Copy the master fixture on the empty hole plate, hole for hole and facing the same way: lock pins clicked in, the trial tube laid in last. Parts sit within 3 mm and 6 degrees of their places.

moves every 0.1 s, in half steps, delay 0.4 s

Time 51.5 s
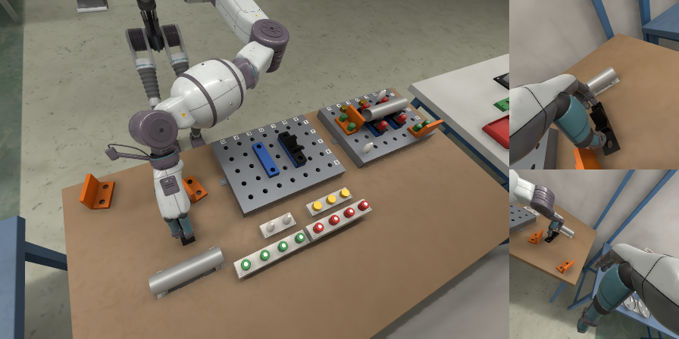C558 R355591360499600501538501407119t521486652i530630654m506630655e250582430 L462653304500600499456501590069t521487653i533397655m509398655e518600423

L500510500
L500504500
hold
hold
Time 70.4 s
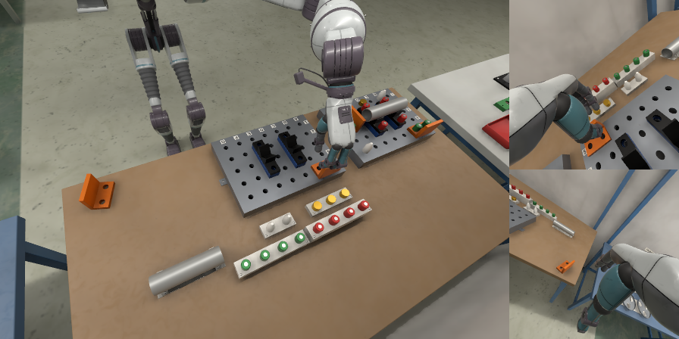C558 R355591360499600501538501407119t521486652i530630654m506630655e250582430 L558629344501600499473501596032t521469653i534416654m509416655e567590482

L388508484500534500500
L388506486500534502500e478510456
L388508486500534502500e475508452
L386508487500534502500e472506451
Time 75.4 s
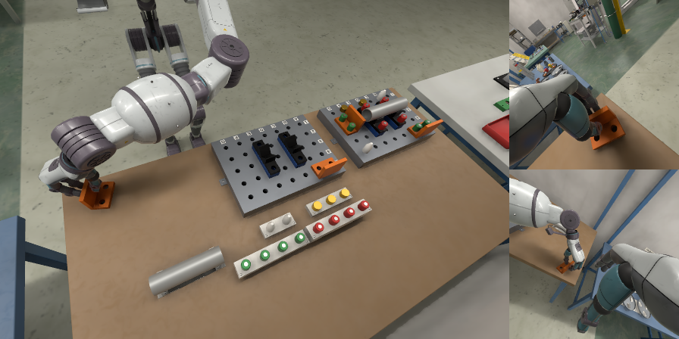C558 R355591360499600501538501407119t521486652i530630654m506630655e250582430 L395654323500600500599500512019t522463653i533423655m509424655e487608411

Lt500496501i500506500m500500499
Lt500495499i500503499m500504499
Lt501484494i498508496m499509496
Lt503473489i497513494m499514494
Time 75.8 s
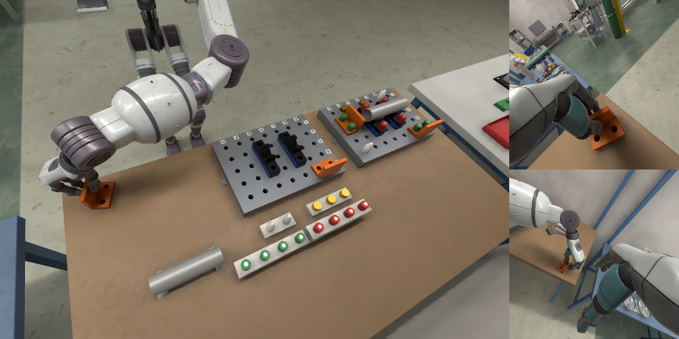C558 R355591360499600501538501407119t521486652i530630654m506630655e250582430 L394653323500600500599500512011t522460653i533429655m509429655e487608411

Lt503470488i497514494m498514493
L500490500t503470488i497516494m498515493
L502480500
L509470502500492500500
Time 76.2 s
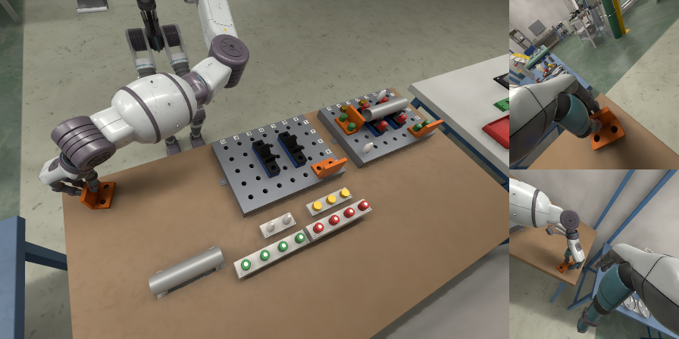C558 R355591360499600501538501407119t521486652i530630654m506630655e250582430 L395654323500600500599500512007t522458653i533431654m509431654e487608411

L518466506500482500500
L531468509500472500500e557478516
L539474510500466500500e566480522
L543480511500464500500e567480524
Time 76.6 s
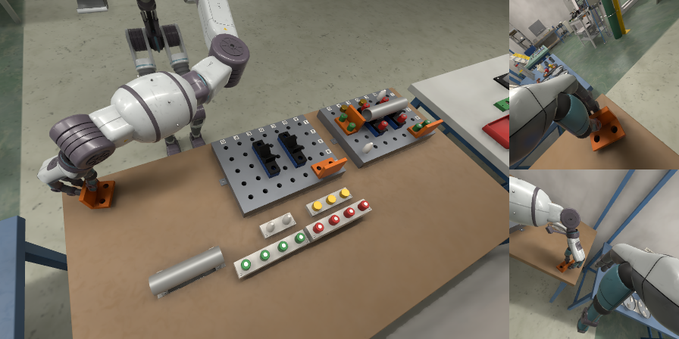C558 R355591360499600501538501407119t521486652i530630654m506630655e250582430 L395651322500600500599500513006t521458653i533432655m508432654e488607411

L541482511500462500500
L541484511500462500500
L542488513500462500500
L544488513498462500500
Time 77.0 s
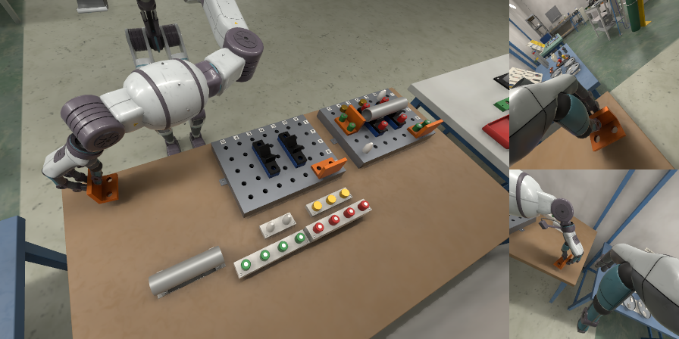C558 R355591360500600501538501407119t521486652i530630654m506630655e250582430 L401646324501600500594499533006t521458653i533432655m508432654e498603413

L543488511498462500500e551476525
L541492511500462500500e544476523
L541492511500462500500e540478522
L542492513500462500500
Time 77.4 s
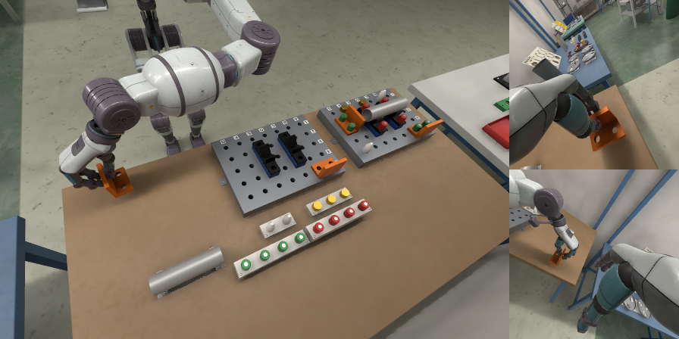C558 R355591360500600501538501407119t521486652i530630654m506630655e250582430 L410643327501600500581500558006t521458653i533432655m508432654e510600419

L542492513500462500500
L541492511500462500500
L541494511500462500500
L541494511502462498500
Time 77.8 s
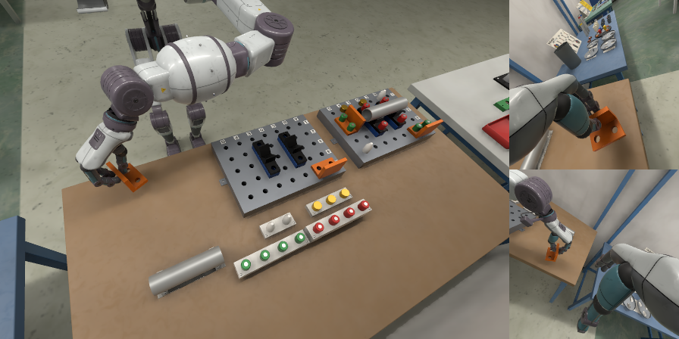C558 R355591360500600501538501407119t521486652i530630654m506630655e250582430 L419642329500600499562501578006t521458653i533432655m508432654e520596424

L541494511502462498500e520484514
L541492511500462500500e517484513
L542494513500462500500e515488511
L544494513500460498500e512490509
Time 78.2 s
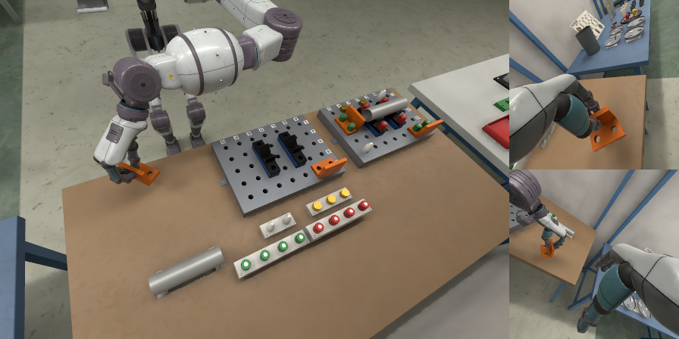C558 R355591360499600501538501407119t521486652i530630654m506630655e250582430 L428641332500600499538501592006t521458653i533432655m508432654e527594428

L541492511500462498500e510490508
L540492512500462500500e508490506
L541494511502462500500e508492506
L543494511502462498500e502492502
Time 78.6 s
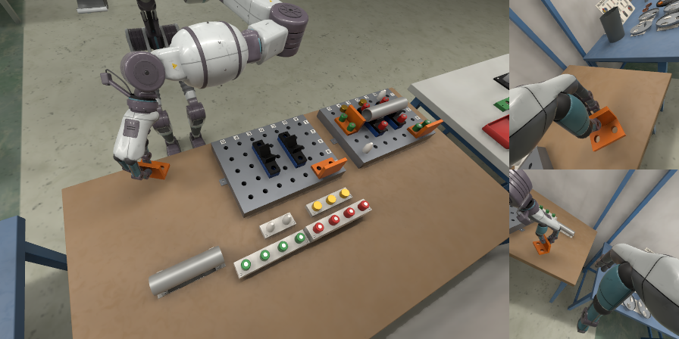C558 R355591360499600501538501407119t521486652i530630654m506630655e250582430 L437640335500600499511501599006t521458653i533432655m508432654e531592431

L542494513502462498500e505492503
L540494514502462498500e502492502
L541492511500462500500e500492500
L541494511500462500500e500494500
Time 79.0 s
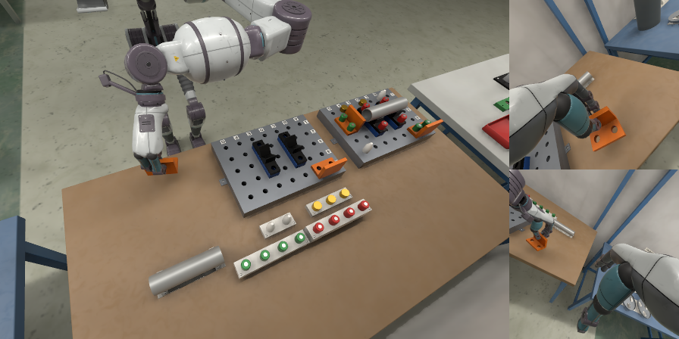C558 R355591360499600501538501407119t521486652i530630654m506630655e250582430 L446639337499600499483501599006t521458653i533432655m508432654e533590434

L542496513502462500500e500494500
L542494513502462498500
L541494511502462498500
L541494511502462500500
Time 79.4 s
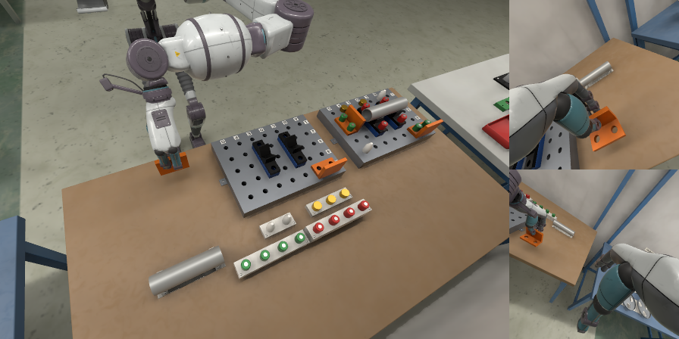C558 R355591360499600501538501407119t521486652i530630654m506630655e250582430 L455638339499600499456501590006t521458653i533432655m508432654e535589435

L541494511502462500500
L541494511502462500500e495484495
L540496512502462498500e497456497
L540494512502462498500e495436497
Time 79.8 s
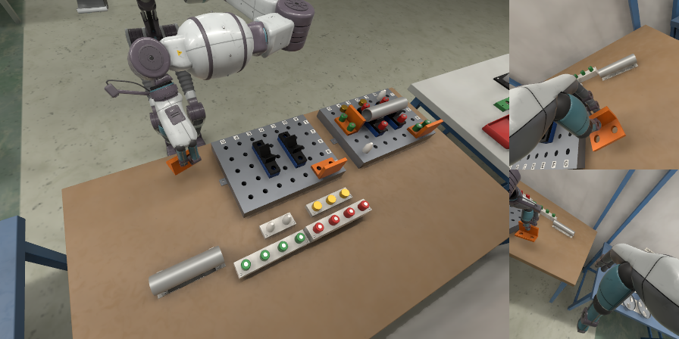C558 R355591360499600501538501407119t521486652i530630654m506630655e250582430 L463637342499600499433501574006t521458653i533432655m508432654e535589435

L542492513502462500500e498430502
L542492513502462500500e494428501
L542494513502462500500e492428502
L541494511502462500500e488430503
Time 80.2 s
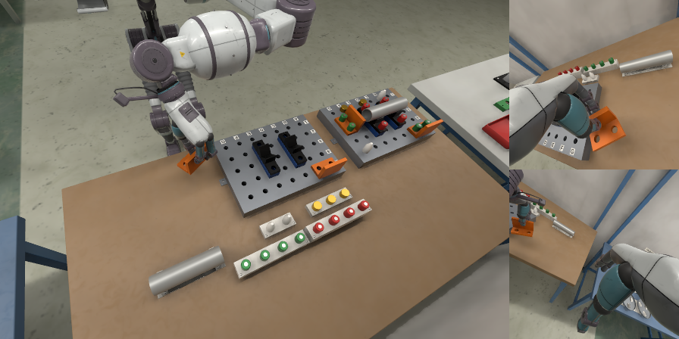C558 R355591360499600501538501407119t521486652i530630654m506630655e250582429 L472636345500600498415501553006t521458653i533432655m508432654e535586435

L541494511502462500500e486434501
L541496511502462500500e484436502
L541500511502462500500e482442500
L541500511500462500500e479446499
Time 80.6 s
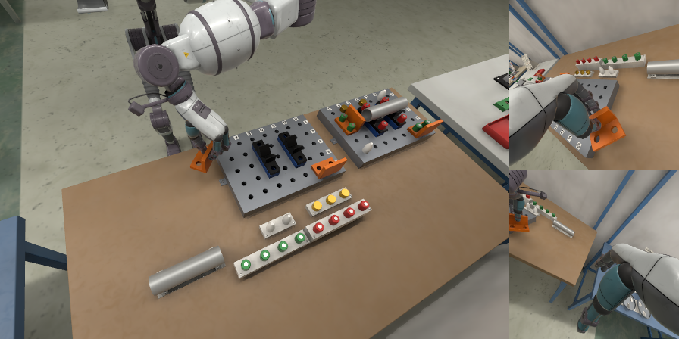C558 R355591360499600501538501407119t521486652i530630654m506630655e250582430 L481635347500600499404500527006t521458653i533432655m508432654e535571436

L541498511500462500500e486460501
L542502513500462500500e487472499
L541504511502462500500e487476499
L537506510502466500500e494488499
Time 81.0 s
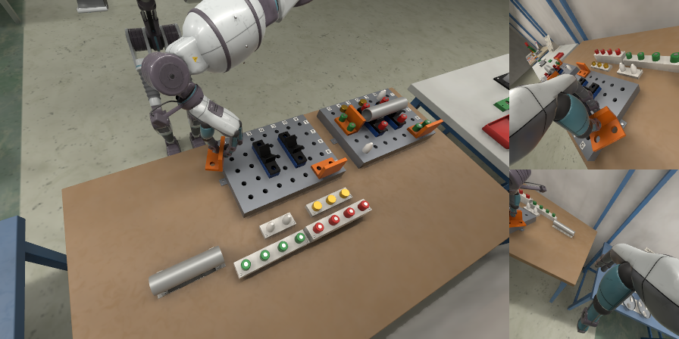C558 R355591360499600501538501407119t521486652i530630654m506630655e250582430 L490635350500600499400500499006t521458653i533432655m508432654e532559436

L533508509500470500500e500502498
L526514508500476500500
L520518506500482500500
L511518502500490500500
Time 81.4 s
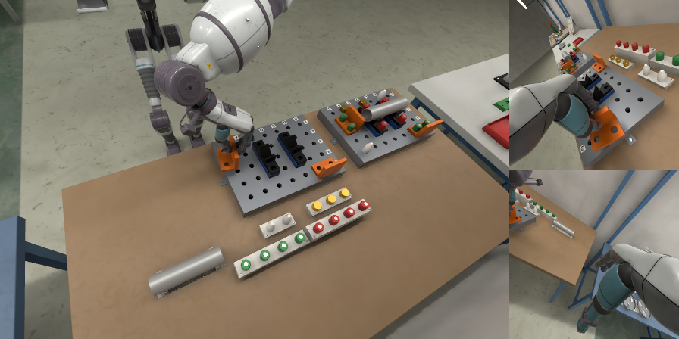C558 R355591360499600500538501407119t521486652i530630654m506630655e250582430 L499636352500600499404499472006t521458653i533432655m508432654e530552437

L504516499
hold
L498502500
hold
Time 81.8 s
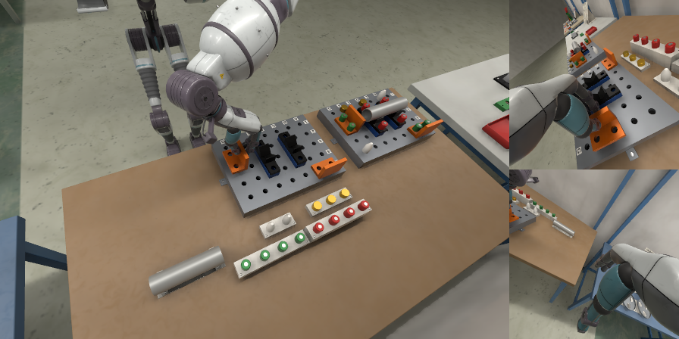C558 R355591360499600501538501407119t521486652i530630654m506630655e250582430 L504640354500600499410499457006t521458653i533432655m508432654e530553437

hold
L502502502502500498500
L502506502503502497500
L502508502
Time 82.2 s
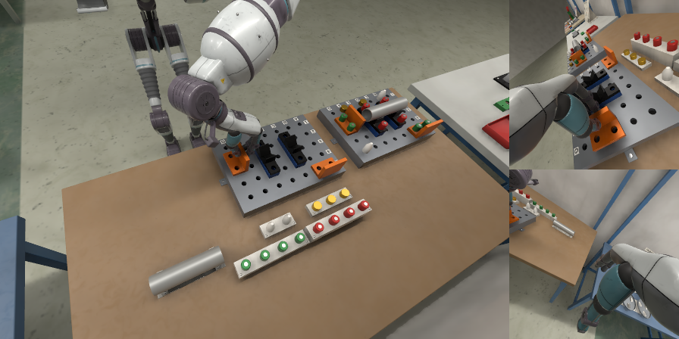C558 R355591360499600501538501407119t521486652i530630654m506630655e250582430 L504642354500600499410499456006t521458653i533432655m508432654e530555436

L502506502
L500504502
L500502500
hold
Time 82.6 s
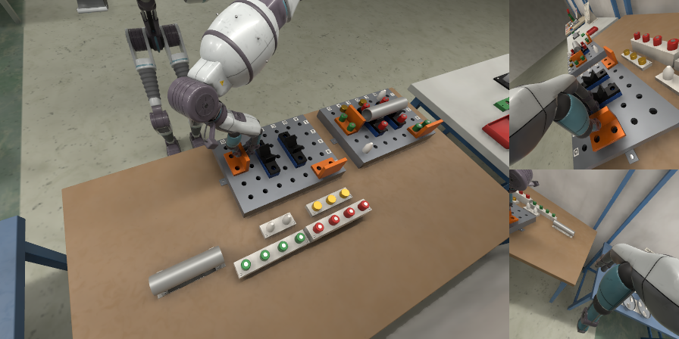C558 R355591360499600501538501407119t521486652i530630654m506630655e250582430 L504643354501600500410501457006t521458653i533432655m508432654e530555436

hold
Lt503470488i497516493
hold
L500502500t502477492i497512495m500510495
Lt500492498i499504499m500504499
Lt500501500i500499500m499500500
Lm499499500
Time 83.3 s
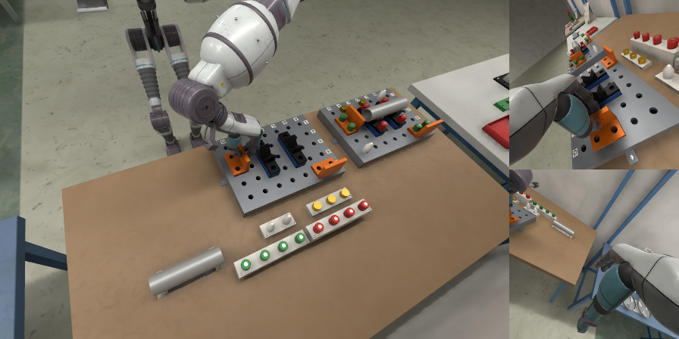C558 R355591360499600500538501407119t521486652i530630654m506630655e250582430 L504644354501600500410501457006t521458653i534432655m508432654e530556435

Li500499500
Lt500500499i500499500m500499500
Lt500502500i500497500m500497500
Lt500506500i500490500m501491499
Lt500509500i500488499m501488499
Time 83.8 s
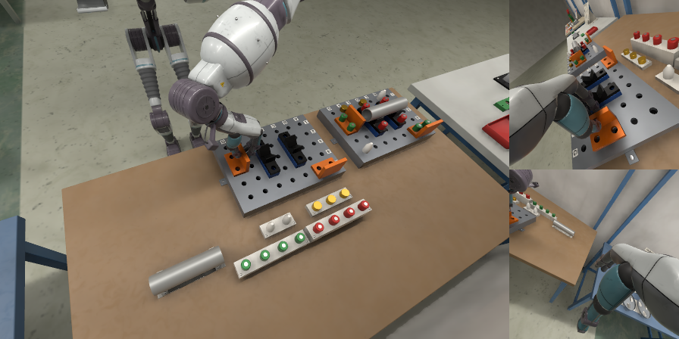C558 R355591360499600500538501407119t521486652i530630654m506630655e250582430 L505644354501600500410501457010t521460653i534430655m508430655e530556436

Lt500506500i500492500m501491500
Lt500501500
hold
hold
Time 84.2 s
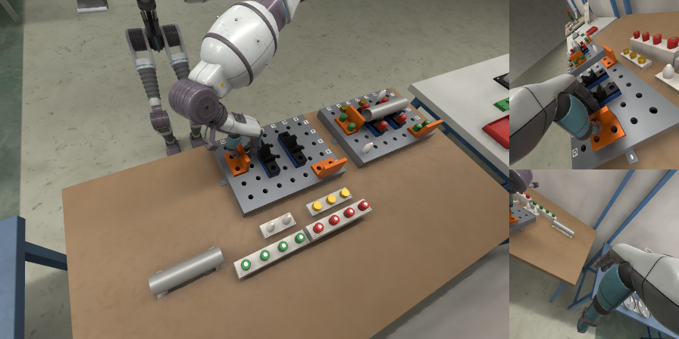C558 R355591360499600501538501407119t521486652i530630654m506630655e250582430 L504644354501600500410501457020t521464653i534423655m508424654e530556435

L500492500
L500484500
L500472500e497480505
L500466500e489462505
L498470500e486462503
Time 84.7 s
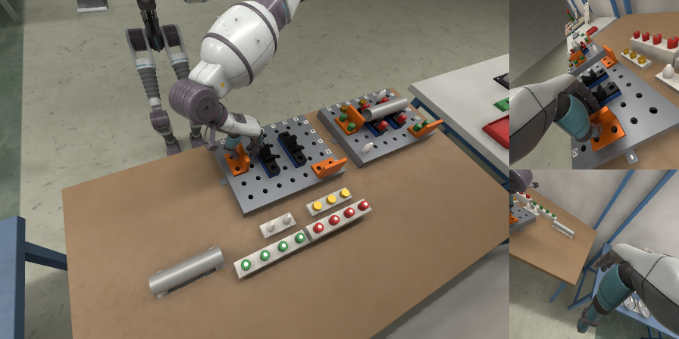C558 R355591360499600501538501407119t521486652i530630654m506630655e250582430 L504644354501600500410501457029t521467653i534418655m509417654e530556435

L498478500e488472501
Le494486501
hold
hold
